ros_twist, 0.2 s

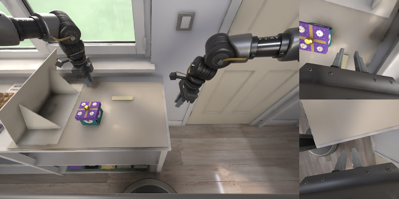R 500 -135 131, 0 28 -96, 100 -1 0, 18. L 622 322 151, 0 0 -100, 100 2 0, 30. Base. Head 0 50. Camera 127 0 602, 64 0 -77, 0 -100 0

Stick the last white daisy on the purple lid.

finished: true
